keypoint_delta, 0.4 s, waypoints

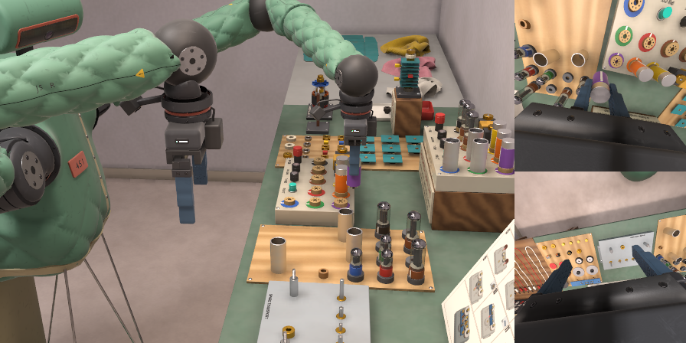R -104 446 880, 0 100 0, 7 0 100, 110. L 197 640 1382, 1 100 0, 13 0 99, 29. Base. Camera 793, -1 42 91, 100 3 0

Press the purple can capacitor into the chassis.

R500500500 L478540542498499471502499527
